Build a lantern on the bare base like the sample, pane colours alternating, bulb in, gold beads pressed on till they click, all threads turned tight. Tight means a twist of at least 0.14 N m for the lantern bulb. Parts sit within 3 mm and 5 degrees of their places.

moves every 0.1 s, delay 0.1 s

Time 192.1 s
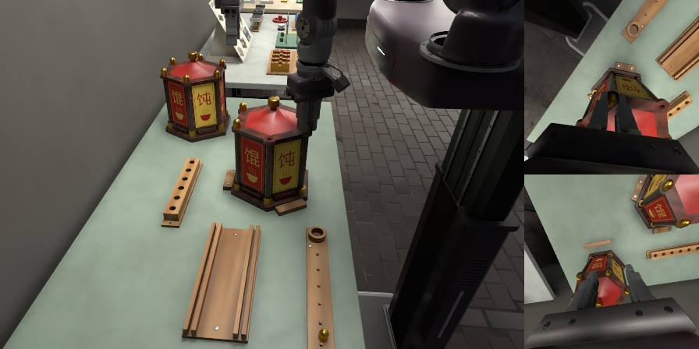C535 R479584523500600500493500400049e521474504 L526611446500600500410500456017e535485435

hold
hold
L501497499
L501489499
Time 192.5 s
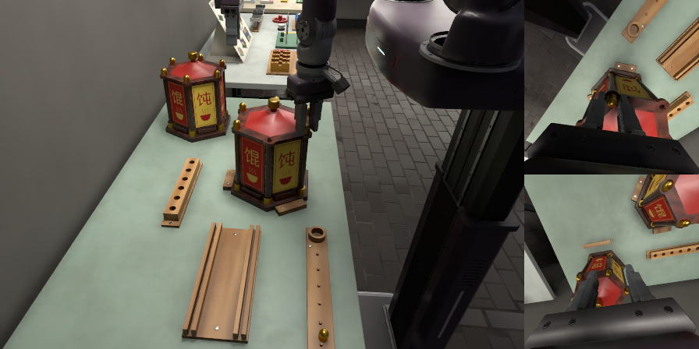C535 R479584523500600500493500400049e521474504 L526611446500600500410500456025e535486435

L501481497500500500504
L501477488
L501478477500502500500
L501488462500503500500
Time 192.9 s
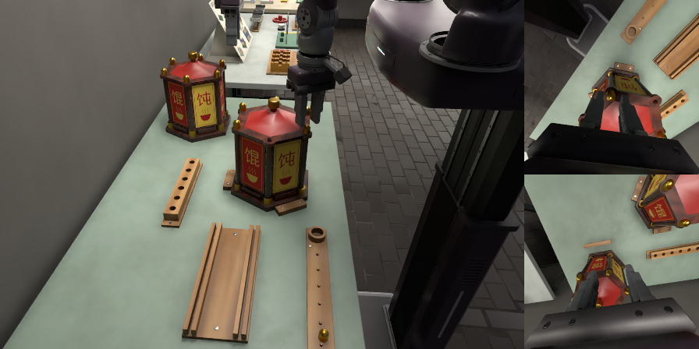C535 R479585524500600500493500400049e521474504 L526605444500600500410500456029e537479432

L502500450500505500503
L501509446500506500500
L501513445500506500500
L501517446499507500500
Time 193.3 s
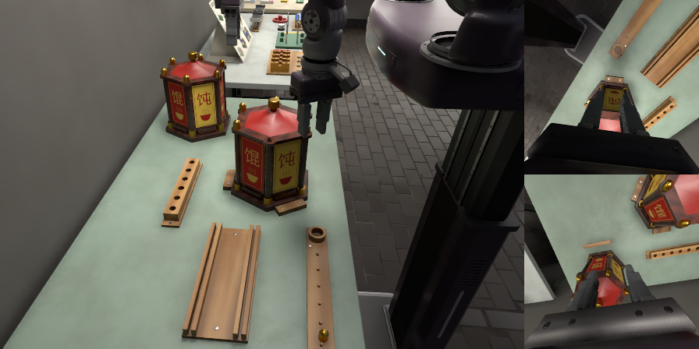C535 R479584523500600500493500400049e521474504 L527603425500600501407500462032e532476422

L502521447499508501500
L502524449499508501500
L502527449499508501503
L502528450499508501500
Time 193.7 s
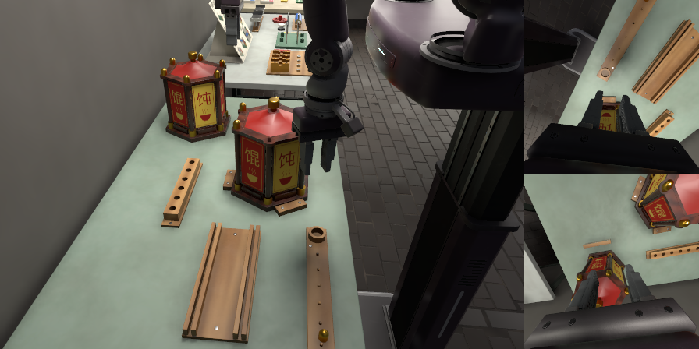C535 R479584523500600500493500400049e521474504 L528612403500600501404501473032e521485405

L502528450499508501500
L502527450498508500500
L503527450498508500500
L503528450499507501500
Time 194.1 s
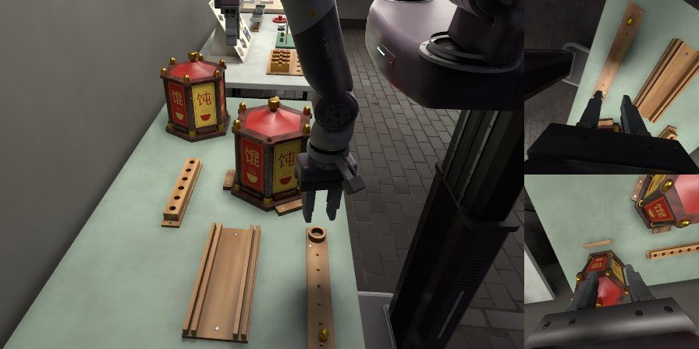C535 R479584523500600500493500400049e521474504 L529624383501600501401501485035e514498381

L503528450499507501503
L502527450498508500500
L502527451498508500500
L502530456499507500500
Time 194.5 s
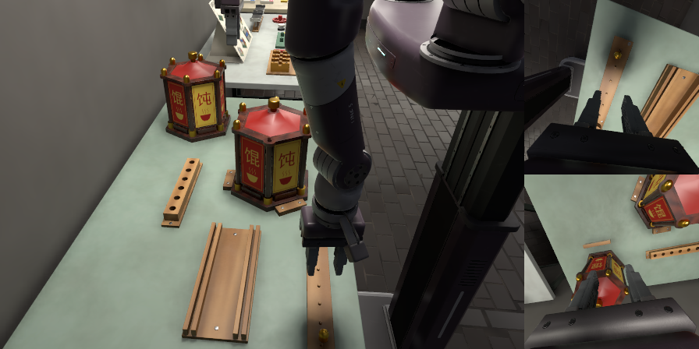C535 R479584523500600500493500400049e521474504 L531636361500600501400500496038e520510355

L502532463499506500500
L501529477499504500500
Re500499500 L501523490e508523499
L501513498
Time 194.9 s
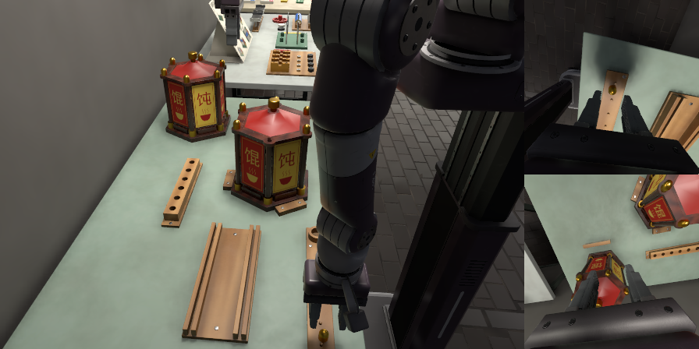C535 R479584523500600500493500400049e521474504 L532649346500600501400500505038e526522341

L501504501
hold
hold
L500505502499500501497
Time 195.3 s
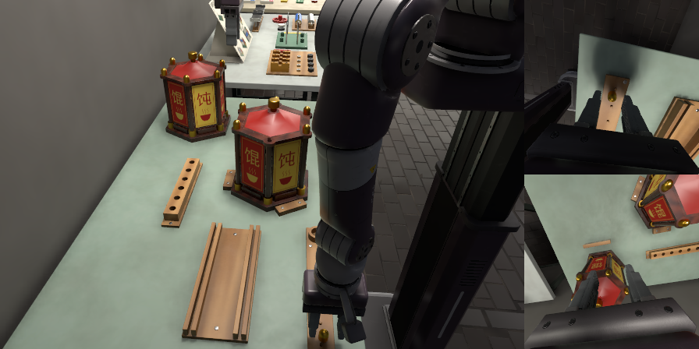C535 R479584523500600500493500400049e521474505 L532653346500600500400500505038e528526342

L500510504500500501492
L501512504500500500500
L500512502
L501507501
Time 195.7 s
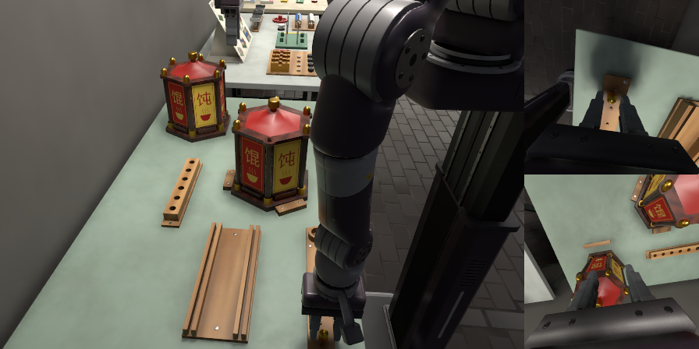C535 R479584523500600500493500400049e521474505 L531657347500600500400500505030e527530343

L501502500
hold
L501499500500500500470
hold
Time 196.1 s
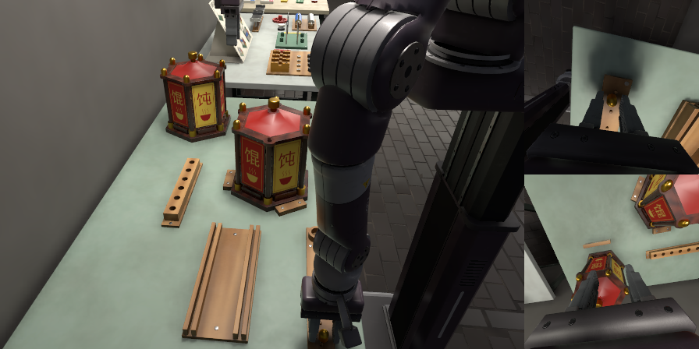C535 R479584523500600500493500400049e521474505 L531659347500600500400500505030e527532344

hold
hold
L501498500
L501491500
L500481502
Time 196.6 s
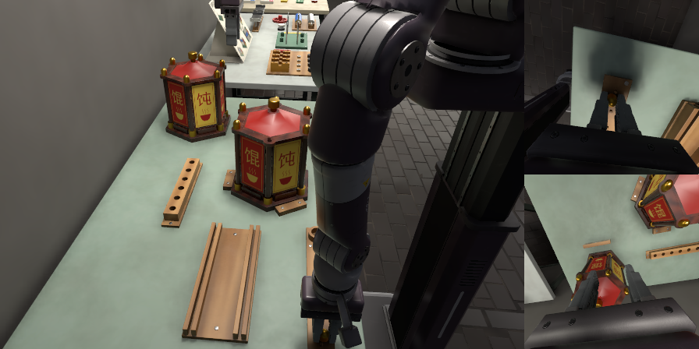C535 R479584523500600500493500400049e521474505 L531658347500600500400500505017e527532344

L498470509
L496463518
L494464530
L492468539
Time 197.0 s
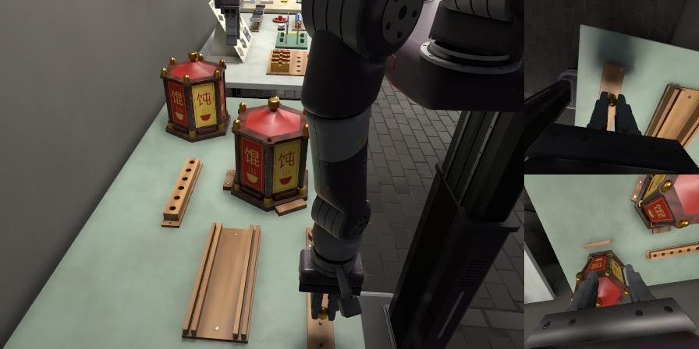C535 R479584523500600500493500400049e521474505 L530645352500600499400500505017e525520347

L490470543
L490471543
L490472543
L491472544502501500500
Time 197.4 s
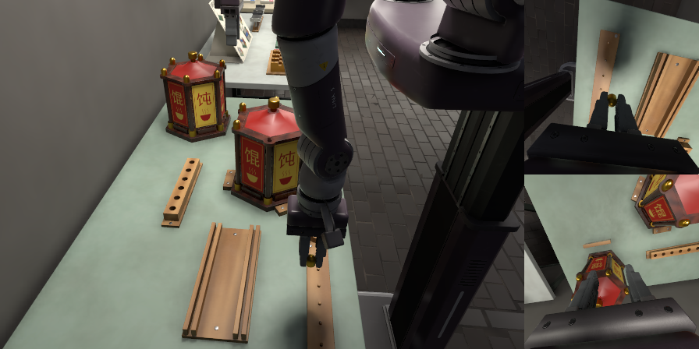C535 R479584523500600500493500400049e521474504 L524632370500600499400500505017e517507365

L491472544
L491472543
L491472543501500500500
L490472543
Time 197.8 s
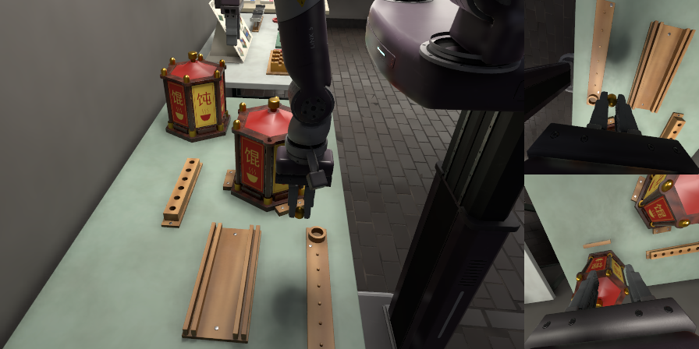C535 R479584523500600500493500400049e521474504 L520620388500600499400500506017e516494386

L490472543
Re500501500 L490473544e508475534
Re500502500 L490476545e507479532
L489479546e514484528
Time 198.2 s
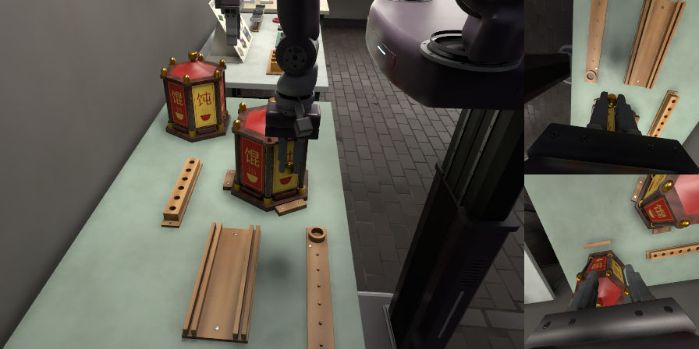C535 R479584523500600500493500400049e521474504 L515608406500600499400500506017e520482404

L488482548
L488485549
L490492548501501500500
L490498544
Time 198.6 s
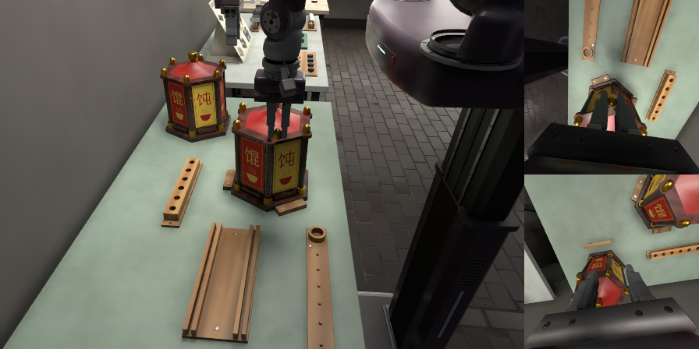C535 R479584523500600500493500400049e522475504 L508602427500600499400500506017e525477416

L493505531
L497510516
L499507506
hold
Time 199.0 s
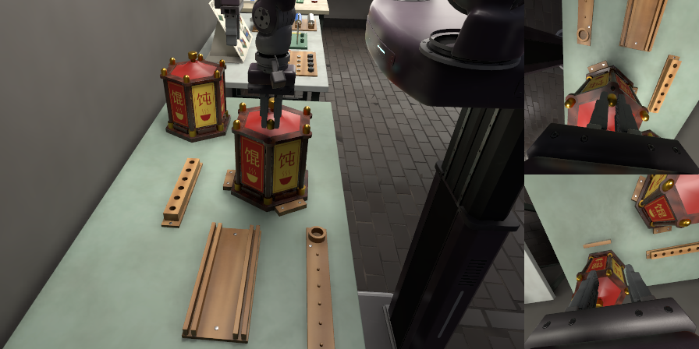C535 R479585524500600500493500400049e522475504 L505605438500600499400500507017e525481423

hold
hold
L500504495
L499508491
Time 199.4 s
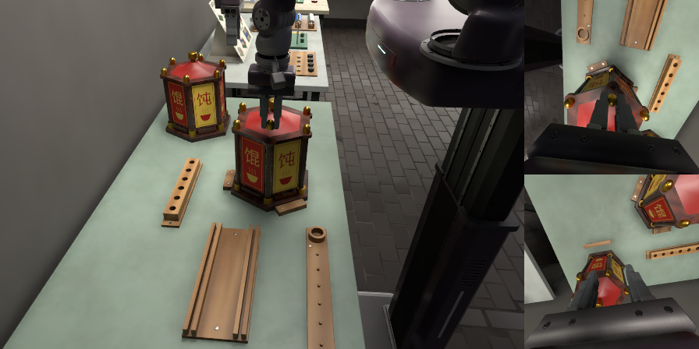C535 R479584523500600500493500400049e522475504 L505605438500600500400500507017e525482424

L500509492
L500506496
L501506499
L501506499
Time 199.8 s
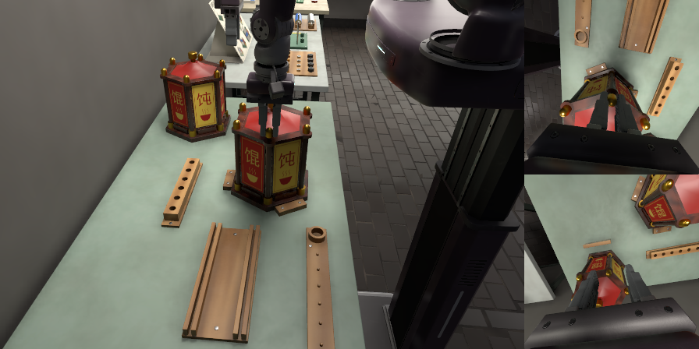C535 R479584523500600500493500400049e522475504 L505609436500600500400500507017e523484423

L501507499
L501508499
L501508499
L502509498
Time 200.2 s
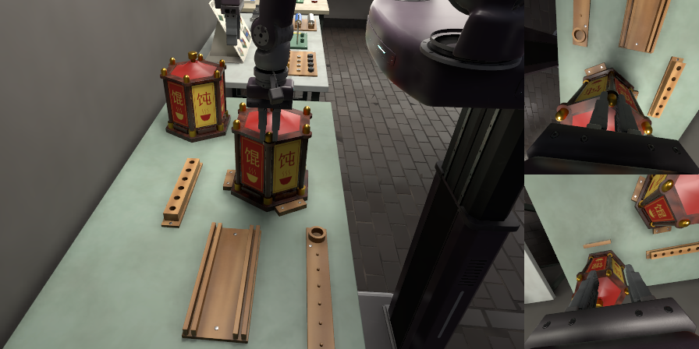C535 R479584523500600500493500400049e522475504 L505611436500600500400500507017e522487424

hold
hold
L502504497
L502500497
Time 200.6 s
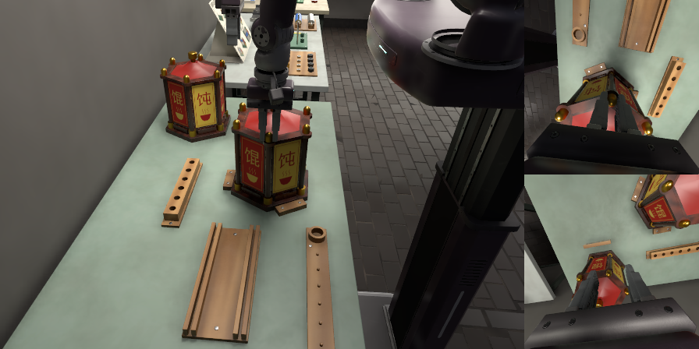C535 R479584523500600500493500400049e521475504 L505611436500600500400500507017e522488424

L502498498
L502495498
hold
hold
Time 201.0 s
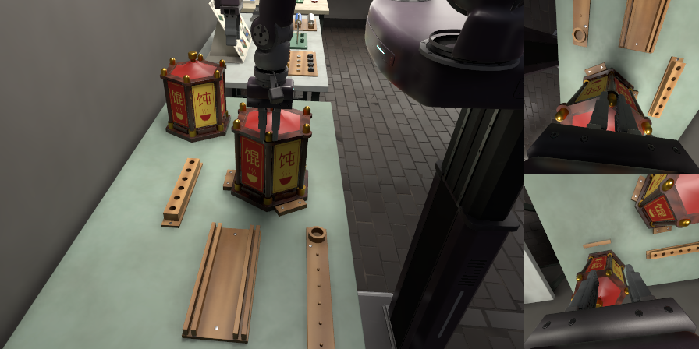C535 R478585523500600500493500400049e522475504 L505611436500600500400500507017e523487424

hold
hold
L501500499
L501501499500500500510
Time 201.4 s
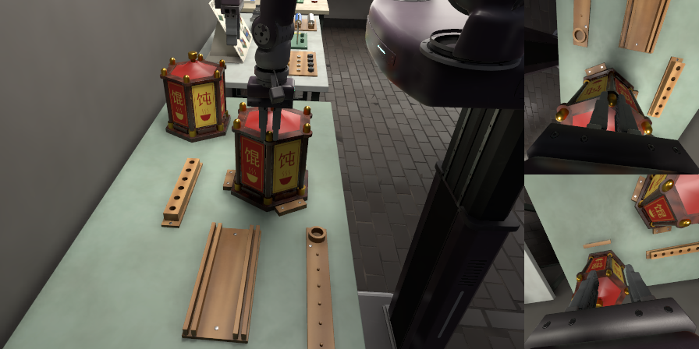C535 R479584523500600500493500400049e522475504 L505611436500600500400500507017e523486424

L501501499500500500508
hold
hold
L501497499
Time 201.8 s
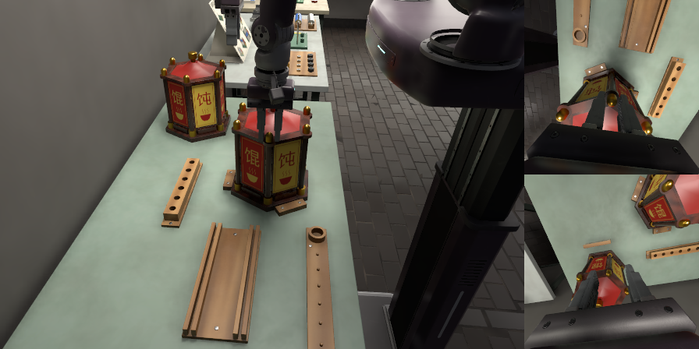C535 R479584523500600500493500400049e522475504 L505611436500600500400500507025e522487424

L501490499
L502481498500499500504
L503475494500494500500
L504474489500488500503
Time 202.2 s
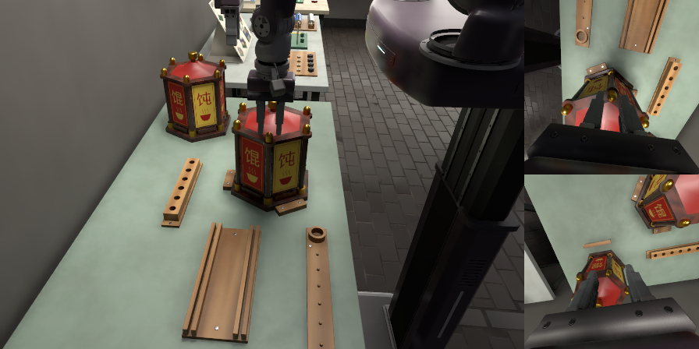C535 R479585523500600500493500400049e522475504 L505606435500600500400500505029e524483423

L506480481500479500500
L508488475500470500503
L509493471500465499500
L509496470500463499500
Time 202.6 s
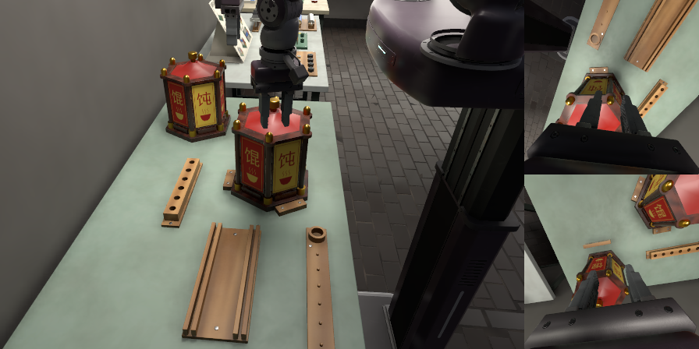C535 R479584523500600500493500400049e522475504 L508598427500600500405500469035e527475417

L510497470500463500500
L511497469500464500505
L510496470500464500500
L510496470500464500503
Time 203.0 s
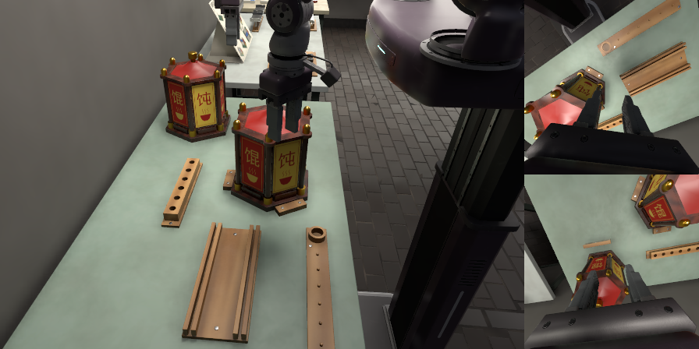C535 R479584523500600500493500400049e522475504 L512597414500600501436500423040e527472409

Re499500500 L509497470500465500500e504496480
Re499499500 L509497471499466500500e507498479
Re499499500 L508497477499473499500e508499483
L505498485500482499500
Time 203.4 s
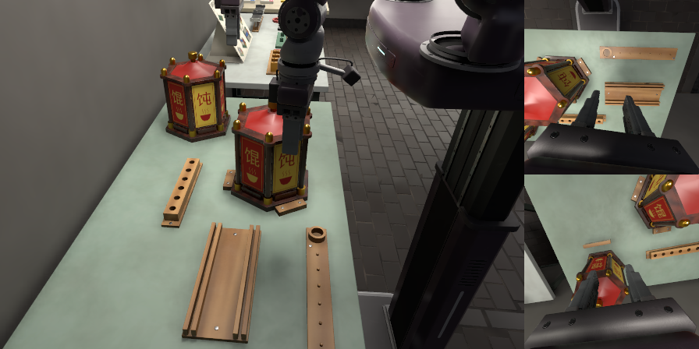C535 R479584523500600500493500400049e521474504 L516595403500600500482500402043e529470400

L503499492500491500500
hold
hold
hold
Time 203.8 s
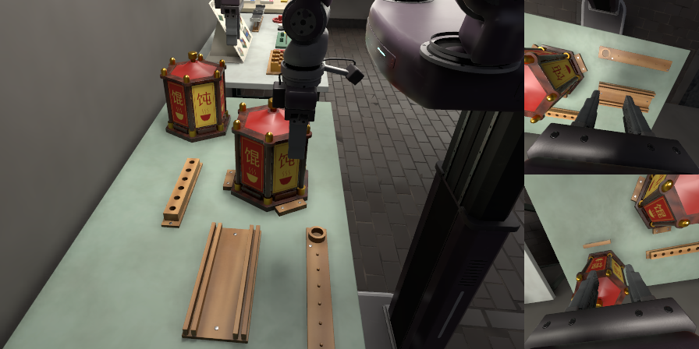C535 R479584523500600500493500400049e521474505 L517595400500600500494500400043e530469397

hold
hold
hold
hold
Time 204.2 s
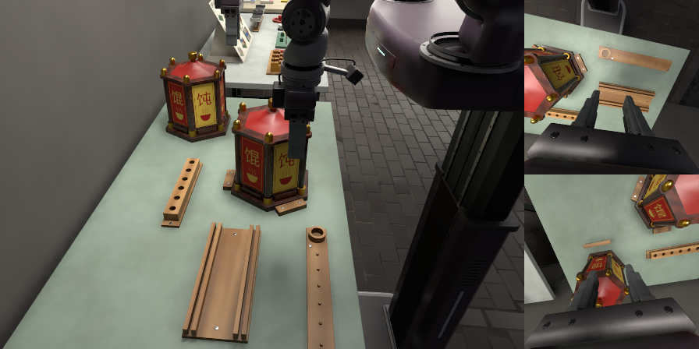C535 R479584523500600500493500400049e521474505 L517595400500600500494500400043e530469397

hold
hold
hold
hold
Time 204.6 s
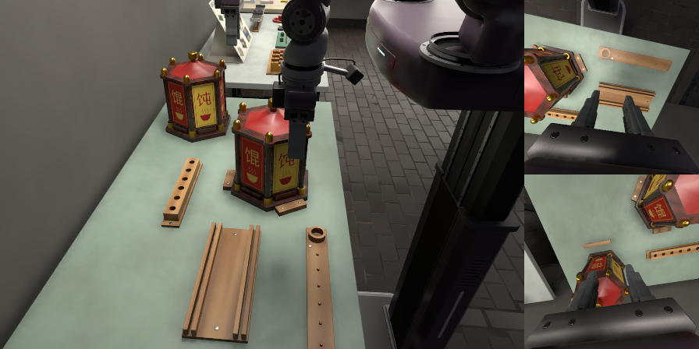C535 R479584523500600500493500400049e521474505 L517595400500600500494500400043e530469397

hold
hold
hold
hold
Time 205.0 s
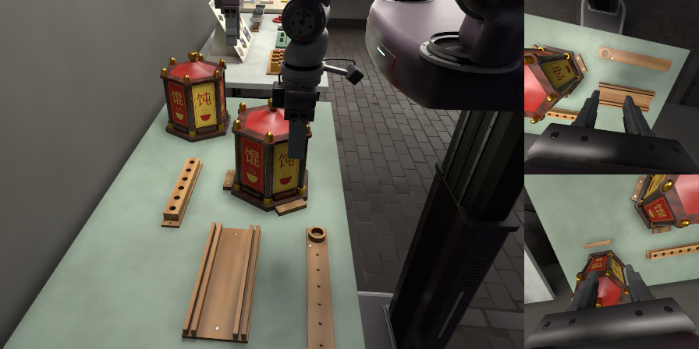C535 R479584523500600500493500400049e521474505 L517595400500600500494500400043e530469397

done
